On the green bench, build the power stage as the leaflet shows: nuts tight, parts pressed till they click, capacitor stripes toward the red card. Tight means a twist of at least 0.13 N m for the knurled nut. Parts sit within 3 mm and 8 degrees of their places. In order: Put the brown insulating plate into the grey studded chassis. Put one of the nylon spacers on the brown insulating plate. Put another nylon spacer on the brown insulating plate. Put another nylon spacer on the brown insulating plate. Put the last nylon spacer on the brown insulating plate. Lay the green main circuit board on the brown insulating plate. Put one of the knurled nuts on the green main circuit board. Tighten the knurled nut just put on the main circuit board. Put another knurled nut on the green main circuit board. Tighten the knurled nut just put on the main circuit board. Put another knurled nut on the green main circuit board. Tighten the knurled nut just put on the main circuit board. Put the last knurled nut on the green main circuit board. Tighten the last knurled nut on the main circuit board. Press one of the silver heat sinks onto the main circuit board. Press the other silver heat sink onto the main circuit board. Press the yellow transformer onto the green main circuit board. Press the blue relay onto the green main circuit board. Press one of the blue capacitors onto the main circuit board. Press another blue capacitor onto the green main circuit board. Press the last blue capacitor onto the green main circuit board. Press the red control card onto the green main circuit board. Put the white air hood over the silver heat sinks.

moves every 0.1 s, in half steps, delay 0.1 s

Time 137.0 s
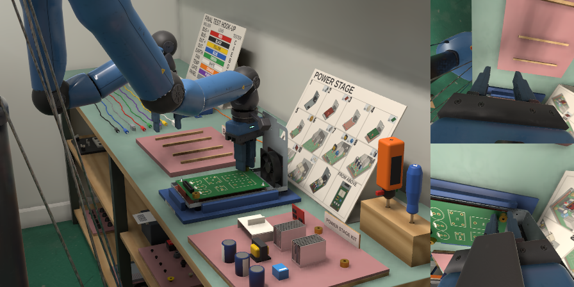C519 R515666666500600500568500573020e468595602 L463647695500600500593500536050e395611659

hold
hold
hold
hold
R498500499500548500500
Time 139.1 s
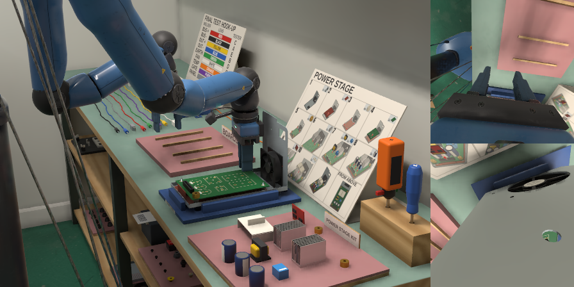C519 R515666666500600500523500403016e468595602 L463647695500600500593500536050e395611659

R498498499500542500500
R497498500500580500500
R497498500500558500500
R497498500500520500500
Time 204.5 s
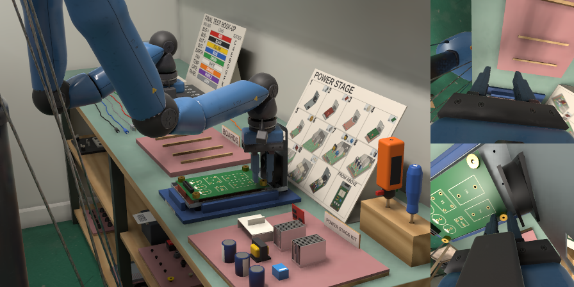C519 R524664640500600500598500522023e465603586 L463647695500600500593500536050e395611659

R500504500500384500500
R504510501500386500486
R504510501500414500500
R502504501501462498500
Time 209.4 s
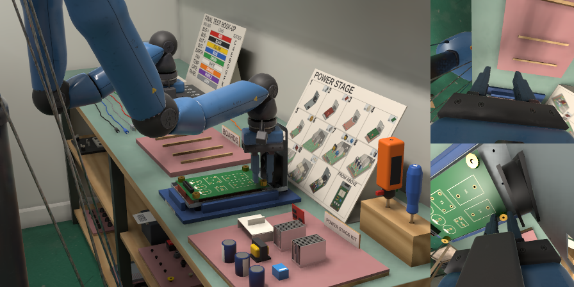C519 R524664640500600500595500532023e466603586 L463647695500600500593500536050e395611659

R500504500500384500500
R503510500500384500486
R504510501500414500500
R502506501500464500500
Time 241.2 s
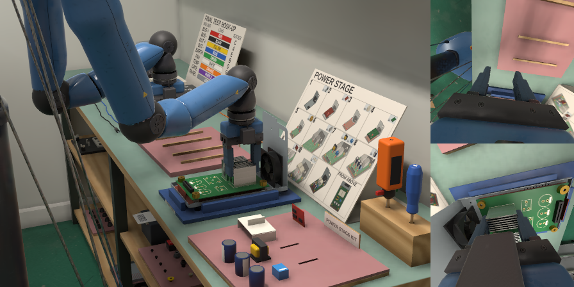C519 R512660644500600500406500465059e459605584 L463647695500600500593500536050e395611659

R498516499
R500518500
R500520500
R500520500
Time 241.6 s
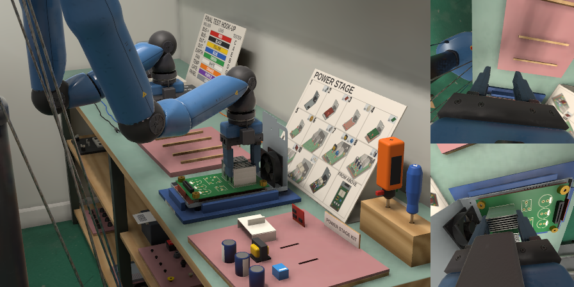C519 R512660644500600500406500465059e459605584 L463647695500600500593500536050e395611659

R500518500
R500510500
R500500500
R500498500
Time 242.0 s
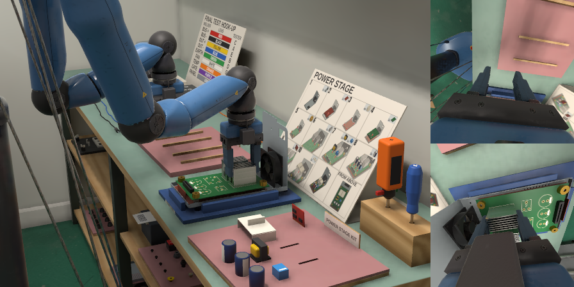C519 R512660644500600500406500465059e459606584 L463647695500600500593500536050e395611659

hold
R500498500
hold
R500498500500500500510
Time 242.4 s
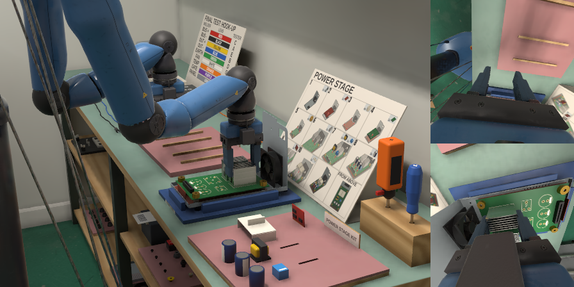C519 R512660644500600500406500465059e459606584 L463647695500600500593500536050e395611659

R500498500500500500508
hold
hold
R498496499
R498476499
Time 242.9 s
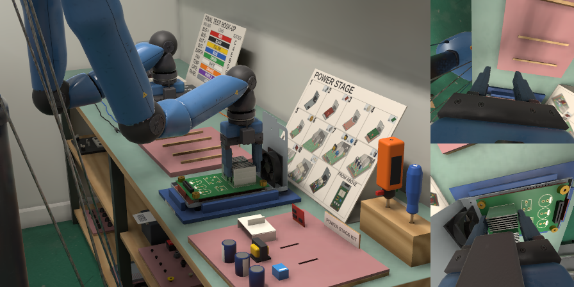C519 R512660644500600500406501465067e459605584 L463647695500600500593500536050e395611659

R501458496
R502460474500490500500
R503474447499476502500
R504488415499462502500
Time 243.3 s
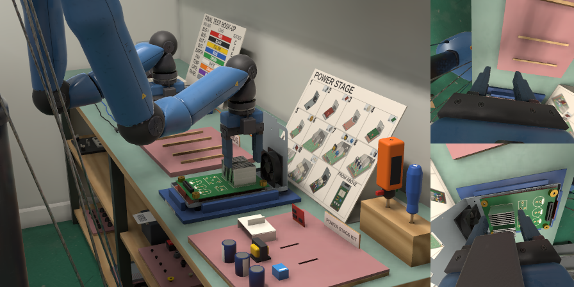C519 R512652638500600500410500457067e457607581 L463647695500600500593500536050e395611659

R506496394500450500488
R508500385500440500500
R507502382500434500500
R507502382498430499500
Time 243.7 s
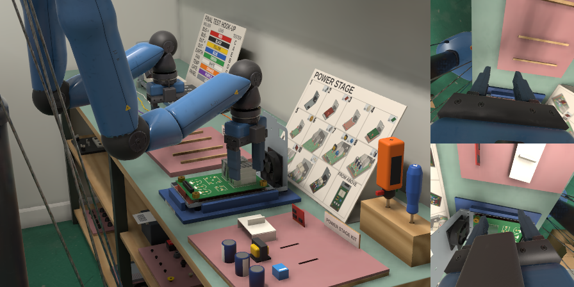C519 R514651613500600501437501422056e450610568 L463647695500600500593500536050e395611659

R507500382498428499500
R507500382497426500500
R508502380497428500500
R508502380498430499500
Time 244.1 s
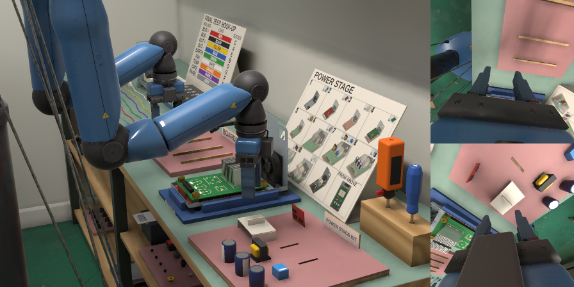C519 R515651590500600501482501402055e443611563 L463647695500600500593500536050e395611659

R508506385498434499500
R507526399497442498500
R506548419496452499500
R505554451497466500500
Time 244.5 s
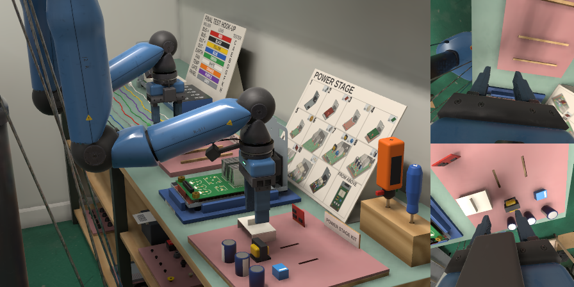C519 R517655567500600501528501404055e439611560 L463647695500600500593500536050e395611659

R503548480498480499500
R500528493498490499500
R498508499
R500502500
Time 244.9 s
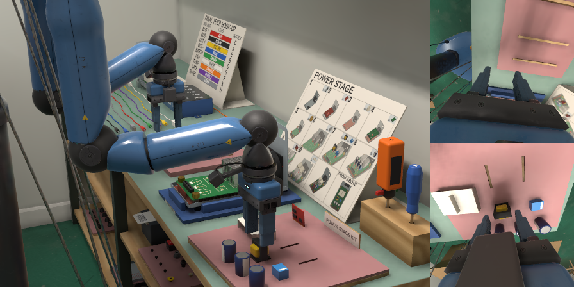C519 R517663562500600500542500409055e437611560 L463647695500600500593500536050e395611659

hold
R500502500
R502512501
R502526501
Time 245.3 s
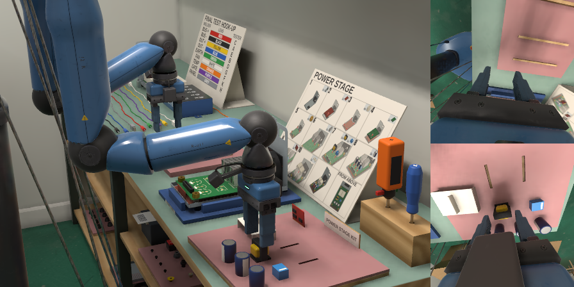C519 R517664562500600500541500409055e437611560 L463647695500600500593500536050e395611659

R501530498500498500500
R500526500500498500473
R500514500
hold
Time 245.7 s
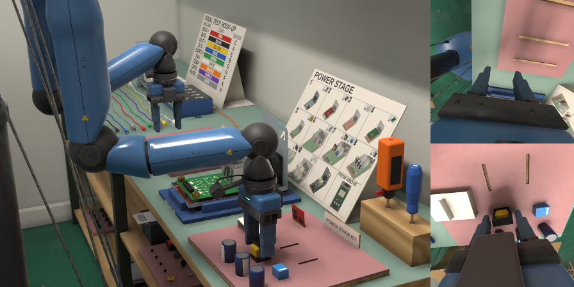C519 R517670562500600500542500409055e438611560 L463647695500600500593500536050e395611659

hold
hold
hold
hold
R500490500
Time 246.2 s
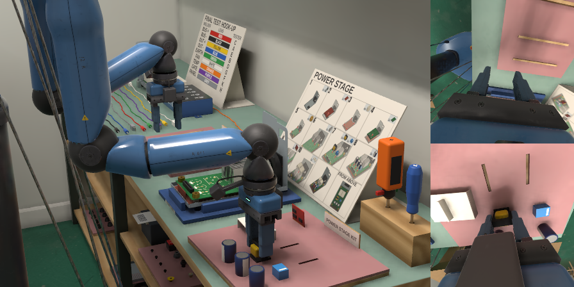C519 R517670562500600500542500409041e437611560 L463647695500600500593500536050e395611659

R499478502
R497460510
R492446527
R485448556500502500500
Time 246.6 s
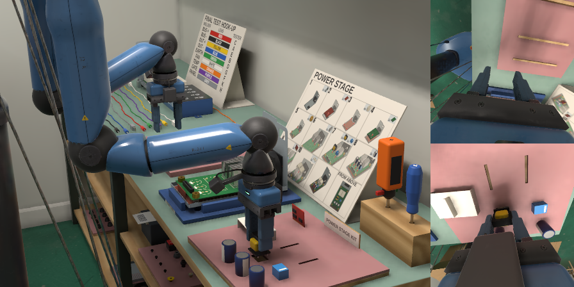C519 R517664564500600500542500409041e437611560 L463647695500600500593500536050e395611659

R477456583
R473470601500502500500
R470484608502502501500
R470494611502504501500
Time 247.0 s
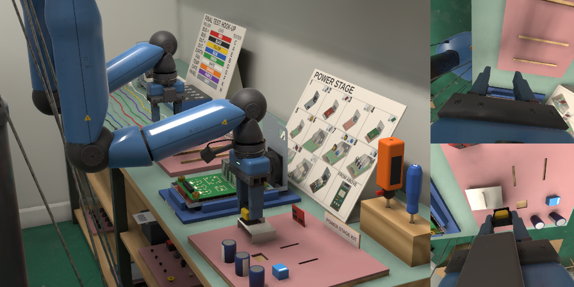C519 R512656583500600499541499409041e437611560 L463647695500600500593500536050e395611659

R470498611
R470498611502502501500
R470500611502504501500
R470500611
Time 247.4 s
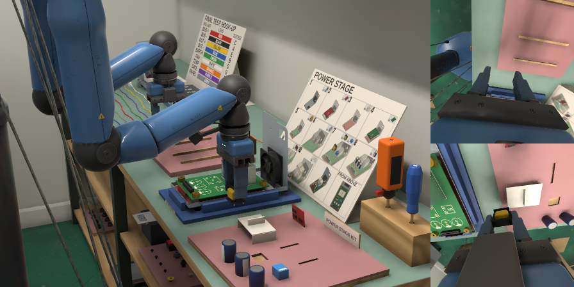C519 R506655604500600499539499408041e440611562 L463647695500600500593500536050e395611659

R470500611503502500500
R470500611503502500500
R469500610502504501500
R471504604
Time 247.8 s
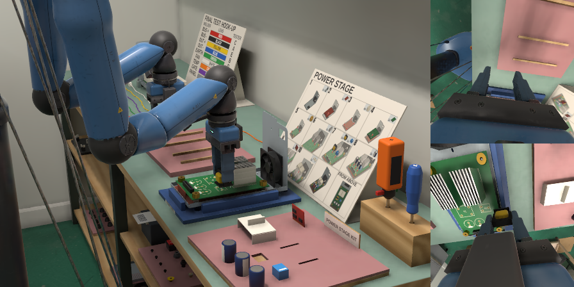C519 R499655629501600499537499407041e446610570 L463647695500600500593500536050e395611659

R477512593
R483520568
R490524540
R494516518
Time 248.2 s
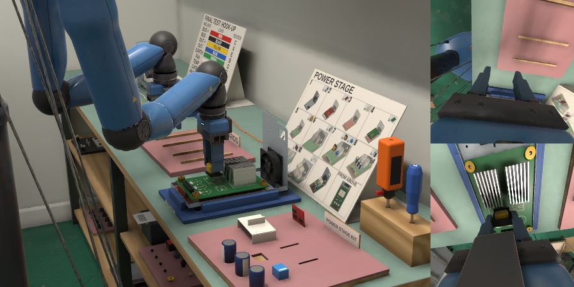C519 R494658648500600499536499407041e451608581 L463647695500600500593500536050e395611659

hold
R500498500
R500498500500502500500
hold
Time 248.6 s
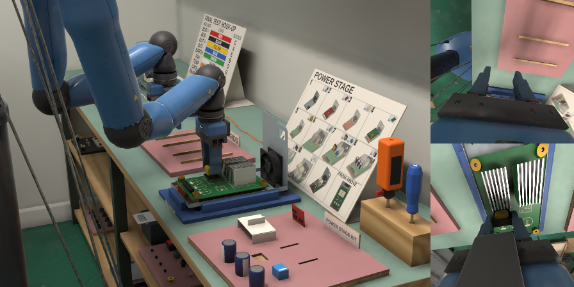C519 R493660650500600500536500407041e451607583 L463647695500600500593500536050e395611659

hold
R502502501
R503506500
R501506498
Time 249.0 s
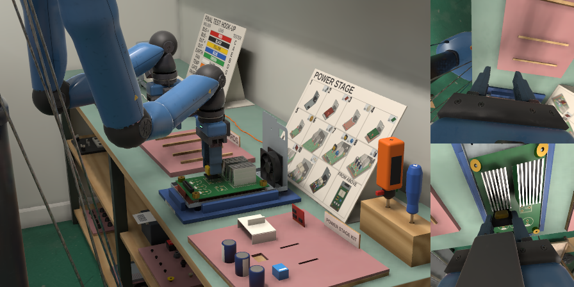C519 R493661651500600500535500406041e452607583 L463647695500600500593500536050e395611659

R500506500
R500506500
R500506500
R500506500
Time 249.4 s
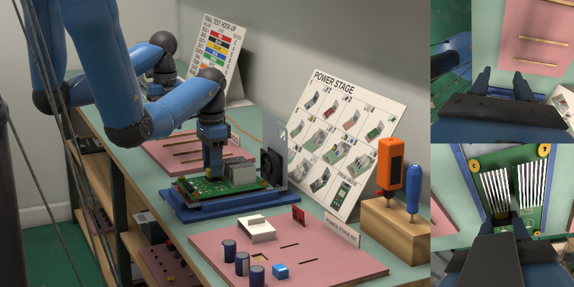C519 R494662651500600500535500406041e452607583 L463647695500600500593500536050e395611659

R500508500
R500512500
R500516500
R500520500
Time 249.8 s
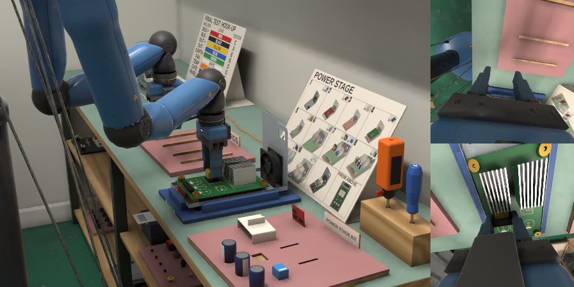C519 R493663651500600500535500406041e452607583 L463647695500600500593500536050e395611659

R500522500
hold
hold
R500510500
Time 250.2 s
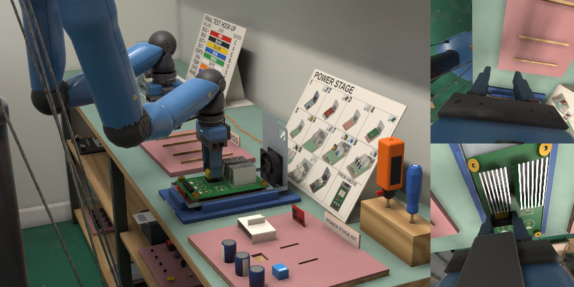C519 R493663651500600500535500406041e452607583 L462647695500600500593500536050e395611659

R500502500
R500500500
hold
hold
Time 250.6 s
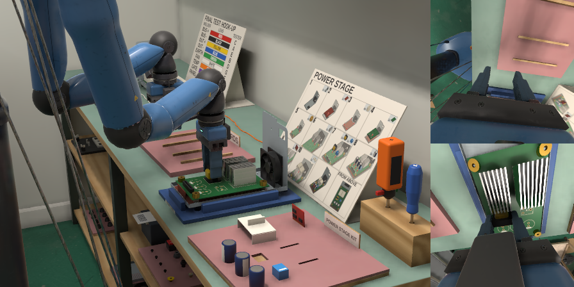C519 R493663651500600500535500406041e451607583 L463647695500600500593500536050e395611659

R500500500500500500510
R500500500500500500508
hold
hold
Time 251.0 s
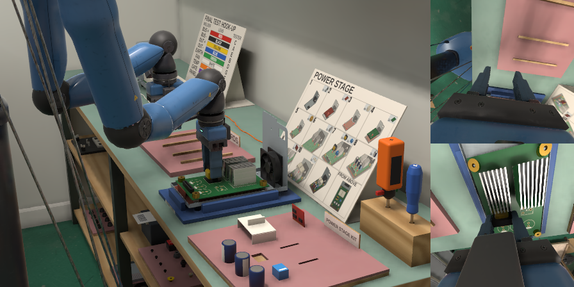C519 R493663651500600500535500406048e451607583 L463647695500600500593500536050e395611659

R500496500
R500476500
R501456496
R508456473
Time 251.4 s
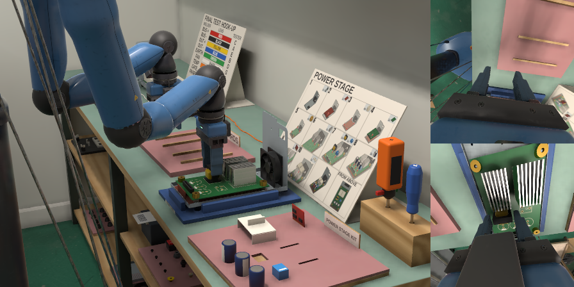C519 R494659651500600500535500406049e451607583 L463647695500600500593500536050e395611659

R516466447
R526478417500498500500
R531486393500498500492
R534494383
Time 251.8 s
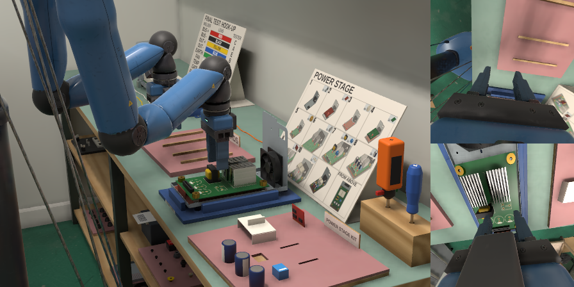C519 R499652633500600501536501407049e448610573 L463647695500600500593500536050e395611659

R536498381497498500500
R536500381497496500500
R536502381
R537502380498498499500
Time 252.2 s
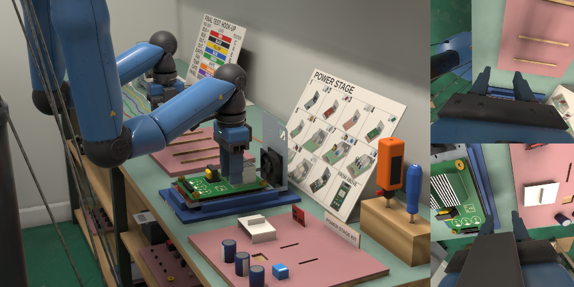C519 R506652610499600501537501407041e444611565 L463647695500600500593500536050e395611659

R537500380
R537500380498498499500
R537500380
R538502381497498500500
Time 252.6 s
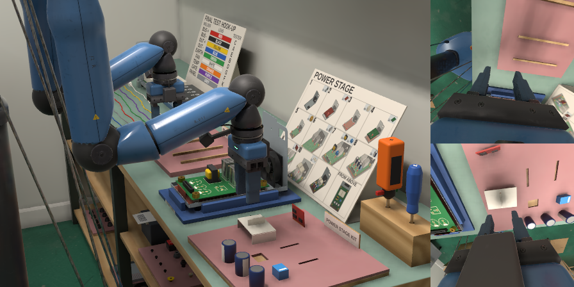C519 R515652580500600501539501408041e439611561 L463647695500600500593500536050e395611659

R538502381
R538506381497498498500
R536516384497496498500
R531540398
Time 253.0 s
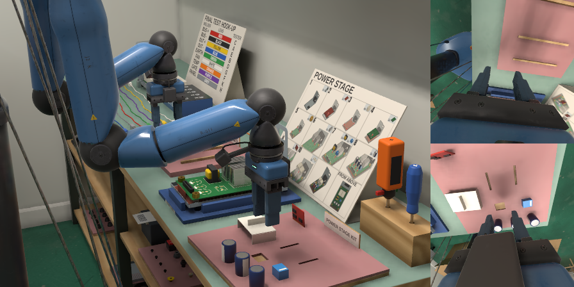C519 R523653555500600501541501409041e445611560 L463647695500600500593500536050e395611659

R524562420
R515564454
R507552480
R502530494
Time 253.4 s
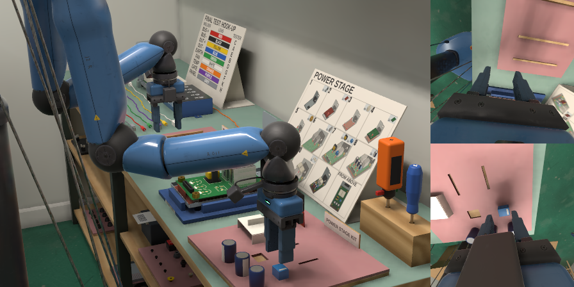C519 R526666543500600500541500409041e448611558 L463647695500600500593500536050e395611659

hold
R500500500
hold
R500502500
R503510500500498500500
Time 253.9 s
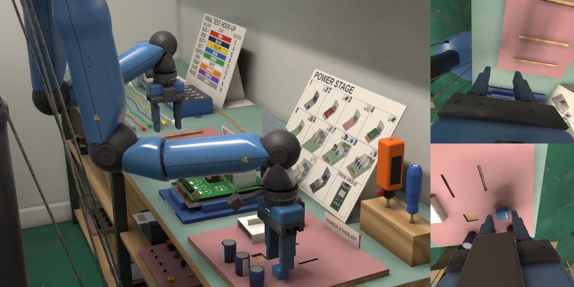C519 R526668543500600500541500409041e447611558 L463647695500600500593500536050e395611659

R503518500
R501520498
R500518500500498500473
R500510500
